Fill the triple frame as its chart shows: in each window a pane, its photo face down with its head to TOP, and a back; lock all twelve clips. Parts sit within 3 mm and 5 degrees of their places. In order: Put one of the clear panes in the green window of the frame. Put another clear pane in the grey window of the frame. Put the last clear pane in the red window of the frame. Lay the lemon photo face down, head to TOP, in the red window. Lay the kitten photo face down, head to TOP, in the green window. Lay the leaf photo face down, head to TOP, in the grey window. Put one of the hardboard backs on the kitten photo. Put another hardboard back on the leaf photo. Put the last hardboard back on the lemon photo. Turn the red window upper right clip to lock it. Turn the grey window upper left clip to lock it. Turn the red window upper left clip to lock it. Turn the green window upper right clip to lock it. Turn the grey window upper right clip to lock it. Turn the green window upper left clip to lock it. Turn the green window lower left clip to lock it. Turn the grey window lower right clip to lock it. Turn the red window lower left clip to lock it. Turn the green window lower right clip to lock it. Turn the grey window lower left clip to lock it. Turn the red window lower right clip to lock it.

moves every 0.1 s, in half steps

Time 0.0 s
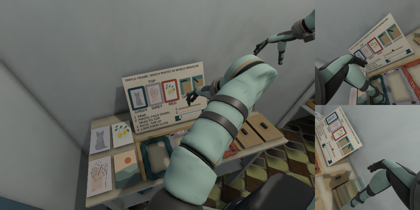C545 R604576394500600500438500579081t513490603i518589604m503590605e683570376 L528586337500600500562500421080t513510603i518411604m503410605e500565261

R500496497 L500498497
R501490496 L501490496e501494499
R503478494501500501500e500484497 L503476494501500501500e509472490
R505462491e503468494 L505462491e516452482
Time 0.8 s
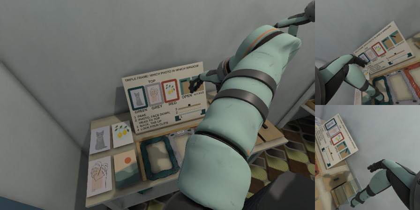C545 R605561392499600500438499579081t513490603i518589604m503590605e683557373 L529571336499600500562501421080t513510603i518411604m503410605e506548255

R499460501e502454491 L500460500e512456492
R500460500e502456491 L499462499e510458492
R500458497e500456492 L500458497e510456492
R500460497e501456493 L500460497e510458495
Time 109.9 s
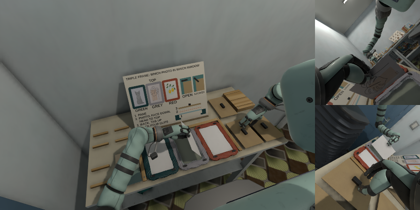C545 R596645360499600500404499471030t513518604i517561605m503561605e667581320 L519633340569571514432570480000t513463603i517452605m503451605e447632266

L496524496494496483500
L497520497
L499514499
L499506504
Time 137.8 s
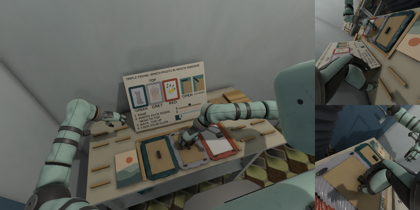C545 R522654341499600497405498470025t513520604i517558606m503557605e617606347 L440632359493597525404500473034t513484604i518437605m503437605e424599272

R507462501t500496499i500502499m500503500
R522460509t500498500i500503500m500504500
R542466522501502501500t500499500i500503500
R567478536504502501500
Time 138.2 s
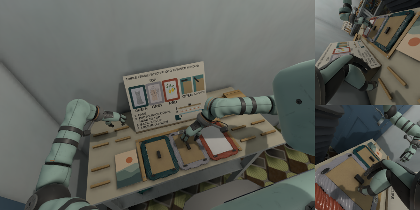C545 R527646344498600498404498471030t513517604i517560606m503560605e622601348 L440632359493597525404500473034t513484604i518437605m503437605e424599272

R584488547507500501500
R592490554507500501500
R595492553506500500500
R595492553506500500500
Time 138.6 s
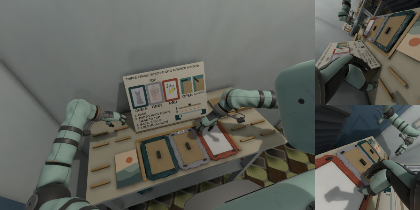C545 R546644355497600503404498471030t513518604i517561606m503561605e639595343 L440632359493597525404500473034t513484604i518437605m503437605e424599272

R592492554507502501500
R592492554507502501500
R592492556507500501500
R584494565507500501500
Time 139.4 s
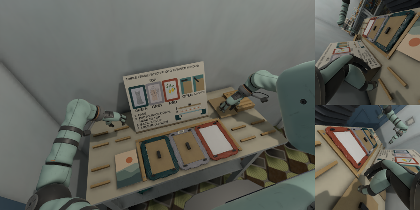C545 R580643388494599514404499473030t513518604i517561606m503561605e651591336 L440632359492597525404500473034t513484604i518437605m503437605e424599272

R517504591511502499500
R509504568
R503500541506502500500
R499498518
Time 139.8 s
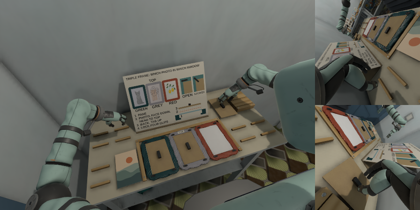C545 R583645404494598519404499473030t513518604i517561606m503561605e643593341 L440632359492597525404500473034t513484604i518437605m503437605e424598272

hold
hold
hold
hold
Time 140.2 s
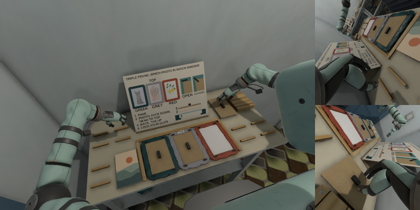C545 R583645404494598519404500474030t513518604i517561606m503561605e642594342 L440632359492597525404500473034t513484604i518437605m503437605e423598272

hold
R501496499
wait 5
R499496499
hold
R500498497
hold
R500496497
R500498497
R497512494503500500500
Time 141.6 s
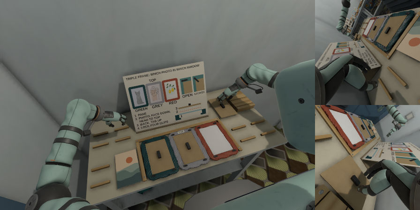C545 R583645404494598519404500474030t513518604i517561606m503561605e642594342 L440632359492597525404500473034t513484604i518437605m503437605e424598272

R494526492
R495530493
R500528497500502500500
R501520499
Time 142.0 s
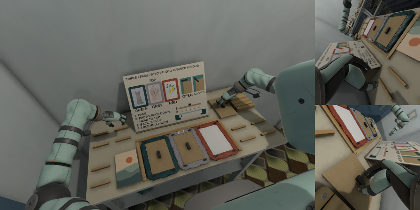C545 R582652404495598520403500474030t513518604i517561606m503561605e641597341 L440632359492597525404500473034t513484604i518437605m503437605e424598272

R500512497
R500506497
hold
hold
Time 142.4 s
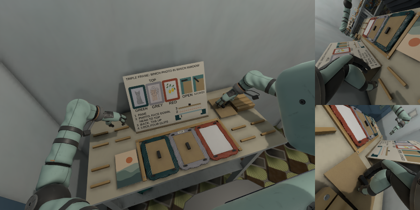C545 R582653404494598520403500475030t513518604i517560605m503561605e641598341 L440632358493597525404500473034t513484604i518437605m503437605e424598272

Rt500503500i501497500m500497500
Rt500506500i501495500m500495500
hold
Rt500505500i500494500m500495500
Rt500504500i500494500m500495500
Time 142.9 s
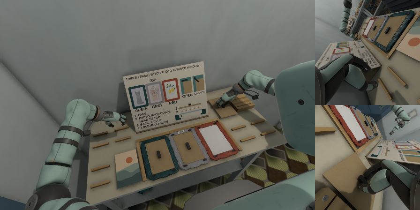C545 R581653404494598520403500475021t513523604i518558606m503556605e641598341 L440632358493597525404500473034t513484604i518437605m503437605e424599272

Rt500504500i500494500m500495500
Rt500504500i500493499m500495500
Rt500499500i500492499m500495500
Ri500492499m500495500
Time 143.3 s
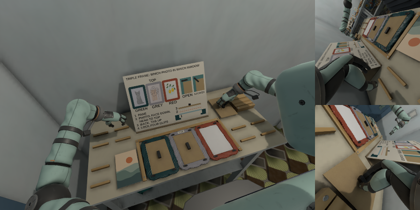C545 R581653404494598520403500475013t513525605i517553606m503550605e641598341 L440632358493597525404500473034t513484604i518437605m503437605e424599272

Ri500494500m500499500
Ri500494500
Rt500503499i500499499m500499499
Rt500508498i500497498m500497499
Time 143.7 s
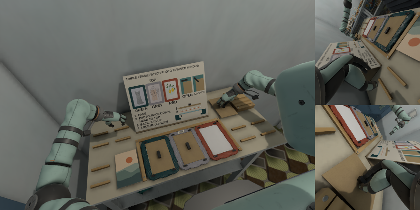C545 R581653404494598520403500475012t513523605i517548606m503549605e641598341 L440632358493597525404500473034t513484604i518437605m503437605e424599272

Rt501511497i500495497m500496498
Rt501509498
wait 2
R503490500
R503478497m501497499
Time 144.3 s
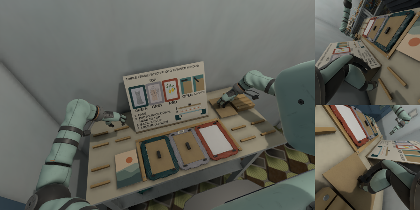C545 R582653404495598520403500475010t513525604i518548605m503548605e641598341 L440632359493597525404500473034t513484604i518437605m503437605e424599272

R505464488t500507498i500496499
R507460474t500506499
R515468451e541474478
R519482428t500507498
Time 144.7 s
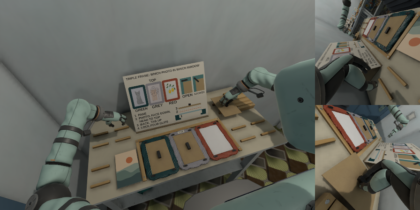C545 R583646398495598521403501475010t513525605i518548605m504548605e648593338 L440632359493597525404500473034t513484604i518437605m503437605e424598272

R524492411t500508498
R524496403t501509498
R508496399496498502500i499495498
R487498402494498503500
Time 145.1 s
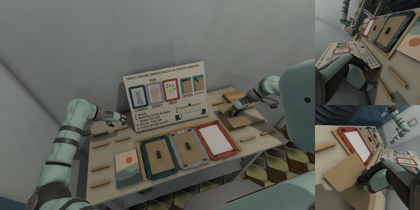C545 R587645378495598521403500475010t513525605i518548605m504548605e661588327 L440631359492597525404500473034t513484604i518437605m503437605e424598272

R459500411493498505500
R437500424492498506500
R423502436492498506500
R417502443492498506500
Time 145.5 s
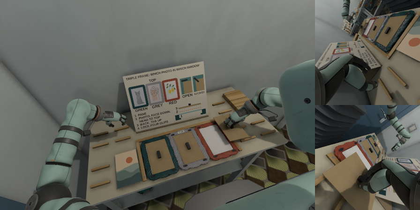C545 R574646361491598516404496474010t513525605i517548605m504548605e661590326 L440632359492597525404500473034t513484604i518437605m503437605e424598272

R420500449492500506500
R427500453493500505500
R446500464494498503500
R466498478497498503500
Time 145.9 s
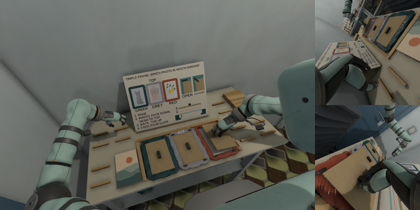C545 R558647351488599511404492473010t513525605i517548605m504548605e654596332 L440632359492597525404500473034t513484604i518437605m503437605e424598272

R485498489t500507498i500496499
R498496496500500503500t500505498i500497499
R501496499
hold
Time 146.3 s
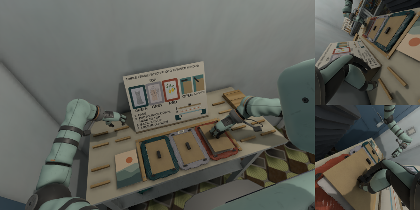C545 R556647350487599510404490473010t513525604i517548605m504548605e653597332 L440632359492597525404500473034t513484604i518437605m503437605e424598272

Rt500506499
hold
hold
R498508496499498501500
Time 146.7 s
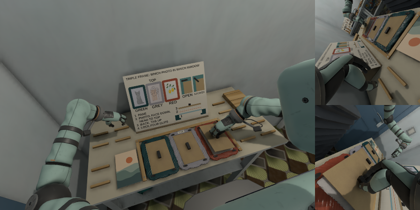C545 R556647350487599510404490473010t513525605i517548605m504548605e653597332 L440632359493597525404500473034t513484604i518437605m503437605e424598272

R497518494
R498518496
R499514499
R499508504
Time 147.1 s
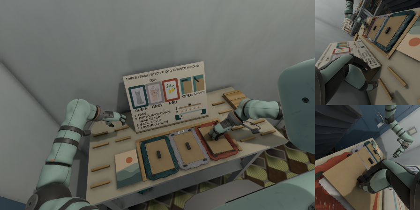C545 R556651350486599509405489472010t513525605i517548605m504548605e652600331 L440632359492597525404500473034t513484604i518437605m503437605e424598272

R499502507504498501500
R501504501509498502500
R506508497513500504500
R511504497511500502500
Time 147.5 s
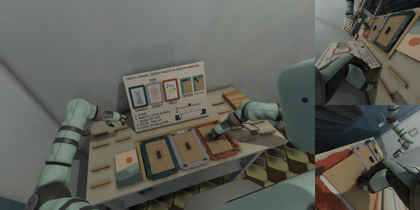C545 R556653351484598515405489471010t513525605i517548605m504548605e652602330 L440632359493597525404500473034t513484604i518437605m503437605e424598272

R514500496504500498500
R508502497504500490500
R498504496505500483500
R497502497
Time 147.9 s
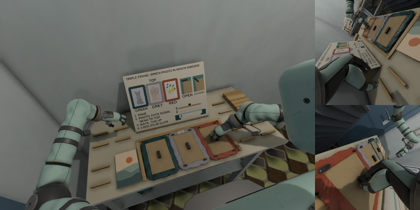C545 R557654350491598519404497471010t513525605i517548605m504548605e652601331 L440632359492597525404500473034t513484604i518437605m503437605e424598272

R499500499t500504499i500497499m500498499
Rt500502500i500499500m500499500
Rt500501500i500501500m500501500
Rt500499500i500502500m500502500
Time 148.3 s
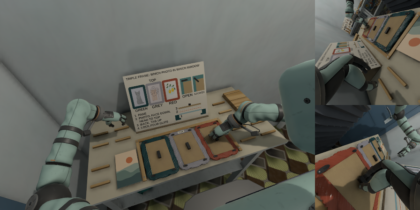C545 R557654350492598519404498471012t513524605i517548605m504548605e651601332 L440632359492597525404500473034t513484604i518437605m503437605e424598272

Rt500499500i500503500m500503500
Rt500497499i500504500m500503500
Rt500495499i500508500m500507500
Rt500494500i500509501m500507500
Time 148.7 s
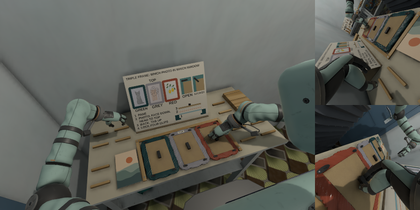C545 R557654350492598519404498471019t512521604i517552604m504553605e651601332 L440632359493597525404500473034t513484604i518437605m503437605e424598272

Ri500510501m500505500
Ri500508501
R500500497t501498500i501507501
hold
Rt501503500i501501500
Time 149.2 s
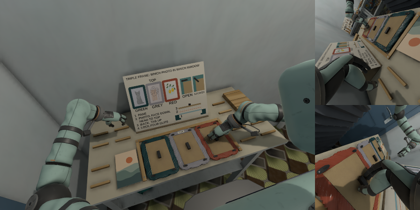C545 R557654350492598519404498471028t513518604i518559605m504557605e651601331 L440632359492597525404500473034t513484604i518437605m503437605e424598272

Rt501508499i500497499m500498499
Rt500511498i500495499m500497499
hold
hold
Ri500497500
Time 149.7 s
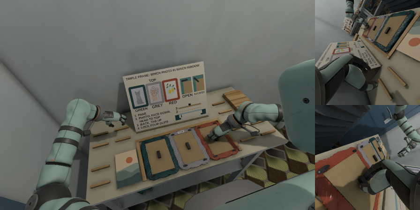C545 R557654350492598519404498471017t513525603i518555604m504554604e651601331 L440632359493597525404500473034t513484604i518437605m503437605e424598272

R501498499501500499500
hold
Rt500502500i500499500
Rt500501500
hold
Rt501505499i500498500m500499500
hold
Rm500498500
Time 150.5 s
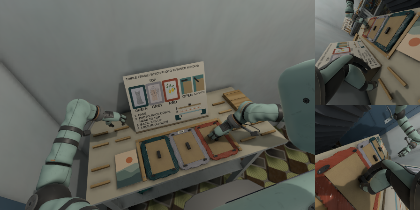C545 R557654350493598519404499471015t513526603i518554605m504553604e651601332 L440632359492597525404500473034t513484604i518437605m503437605e424598272

Rt500505499i500497499
Rt500505499
Rm500499500
R499496499499500501500t500502500i500500501
R497482497494500503500t500500501i500501501m500500501
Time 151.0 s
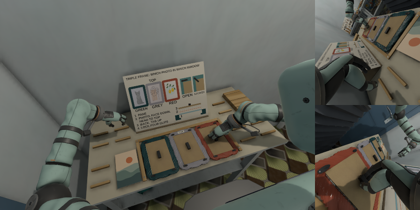C545 R557654350492598519404498471012t513527603i518552604m504552604e651601332 L440632359492597525404500473034t513484604i518437605m503437605e424598272

R497468497489500506500
R497466497486500509500t500502500i500499500m500499500
R496470496486500509500m500498500
R497480497492500506500t500503499i500498499
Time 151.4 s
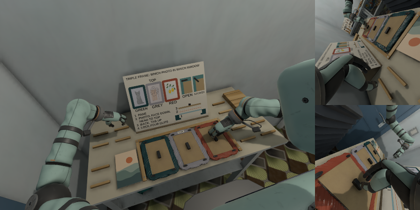C545 R556648350487599510405490471011t513528604i517552605m504551605e652598332 L440632359493597525404500473034t513484604i518437605m503437605e424598272

R499492499497500503500t500503499i500498499m500498499
Rt500502500i500497500m500496500
R501498499t500501501i500499501m500496500
Rt500501501i500499501
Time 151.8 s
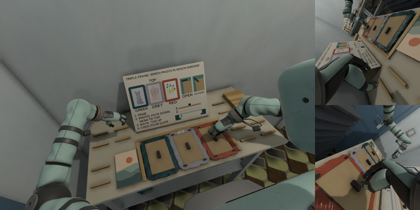C545 R556647350486599508405489471006t513530604i517549605m504548605e652598332 L440632359493597525404500473034t513484604i518437605m503437605e424598272

Rt500502501i500497501m500496501
Rt500504500i500496500m500496500
Rt500504500i500495500m500495500
Rt500505500i500494500
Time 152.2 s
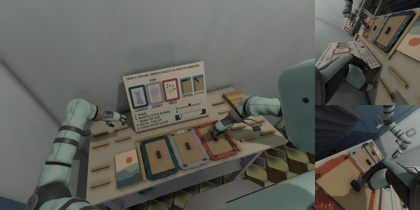C545 R556647350486599508405489471000t513533604i517546605m504543605e652598332 L440632359492597525404500473034t513484604i518437605m503437605e424598272

Rt500502499i500498499m500499499
R501486499t500507498i500495498m500497499 L512496492497500500500
R501472501t500508497i500494498 L528496487493500499500
R508464512499500499500t500504499i500497499m500498500 L554498479487500496500
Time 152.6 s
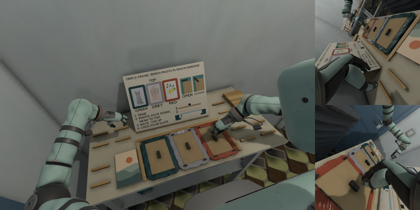C545 R556644350486599509405489471000t513536604i518544605m504541605e652596333 L443632357493597522404499472034t513484604i518437605m503437605e424598272

R514462529497500494500 L581498468481500494500
R522462550495500490500 L594496461477500493500
R527466568492500488500 L597496461476500491500
R529468575492500488500 L579498469480500492500
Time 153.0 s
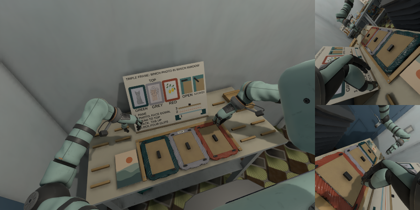C545 R560637361492600504404494472000t513535604i518543605m504541605e651589337 L462632349497600507404499472034t513484604i518437605m503437605e424597273

R529470572492500488500 L553498478486500495500
R523476556495502490500 L529496486
R514482535498502493500
R508488515
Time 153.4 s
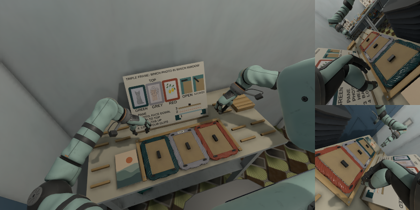C545 R565632373499600500404499472000t513535604i518543605m504541605e647585341 L470632346499600500404499472034t513484604i518437605m503437605e424597274

R503494503
hold
L501498499
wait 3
Rt501504499i500499500
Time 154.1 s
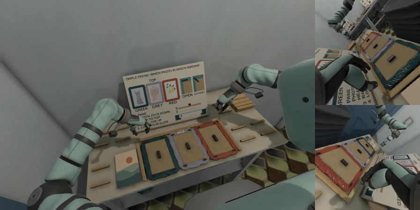C545 R566631374500600500404500472000t513535604i518543605m504541605e647585341 L470632346499600500404499472034t513484604i518437605m503437605e424597274

Rt514509498i501512503m500503502
Rt531519490i503543499m499529506
Rt538530478i505562487m499562499
Rt528537467i503560477m500578482
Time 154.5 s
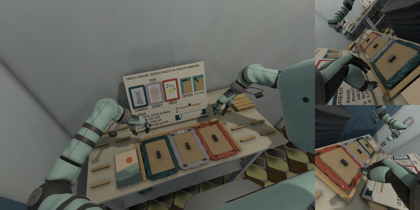C545 R566631374500600500404500472017t547555593i522590603m503580611e647585341 L470632346499600500404499472034t513484604i518437605m503437605e424597274

Rt508537465i502542475m501562475
hold
Rt497511488i499505495m501508493
Rt497499501i495487512m500489508
